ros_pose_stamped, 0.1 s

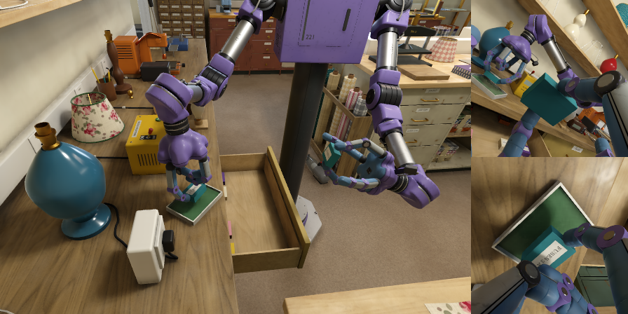R 656 -475 225, 8 15 -98, 49 85 18, 0, tips 0 35 115, 37 0 180, 0 -7 139, -37 1 180. L 626 -85 317, -16 -93 33, -3 34 94, 39, tips 0 28 178, 116 0 177, 0 -30 178, -116 0 177. Camera 1198 -380 736, -80 3 -60, 2 100 3
right_pose: {position: {x: 0.6563, y: -0.4748, z: 0.2249}, orientation: {x: 0.255, y: 0.963, z: 0.086, w: 0.021}}
right_gripper: {position: 0.0000}
right_thumb: {thumb_x: 0.0000, thumb_y: 0.0347, thumb_z: 0.1148}
right_index: {index_x: 0.0372, index_y: -0.0005, index_z: 0.1800}
right_middle: {middle_x: 0.0000, middle_y: -0.0071, middle_z: 0.1391}
right_ring: {ring_x: -0.0374, ring_y: 0.0009, ring_z: 0.1801}
left_pose: {position: {x: 0.6257, y: -0.0854, z: 0.3169}, orientation: {x: 0.574, y: -0.074, z: -0.035, w: 0.815}}
left_gripper: {position: 0.0386}
left_thumb: {thumb_x: 0.0000, thumb_y: 0.0281, thumb_z: 0.1781}
left_index: {index_x: 0.1155, index_y: 0.0000, index_z: 0.1772}
left_middle: {middle_x: 0.0000, middle_y: -0.0301, middle_z: 0.1785}
left_ring: {ring_x: -0.1160, ring_y: 0.0000, ring_z: 0.1767}

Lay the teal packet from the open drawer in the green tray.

right_pose: {position: {x: 0.6563, y: -0.4748, z: 0.2219}, orientation: {x: 0.256, y: 0.963, z: 0.085, w: 0.021}}
right_thumb: {thumb_x: 0.0000, thumb_y: 0.0338, thumb_z: 0.1208}
right_index: {index_x: 0.0254, index_y: -0.0004, index_z: 0.1760}
right_middle: {middle_x: 0.0000, middle_y: -0.0132, middle_z: 0.1302}
right_ring: {ring_x: -0.0257, ring_y: 0.0008, ring_z: 0.1761}
left_pose: {position: {x: 0.6257, y: -0.0853, z: 0.3169}, orientation: {x: 0.574, y: -0.074, z: -0.035, w: 0.815}}
left_gripper: {position: 0.0238}
left_thumb: {thumb_x: 0.0000, thumb_y: 0.0095, thumb_z: 0.1682}
left_index: {index_x: 0.1154, index_y: 0.0000, index_z: 0.1773}
left_middle: {middle_x: 0.0000, middle_y: -0.0011, middle_z: 0.1623}
left_ring: {ring_x: -0.1156, ring_y: 0.0000, ring_z: 0.1769}
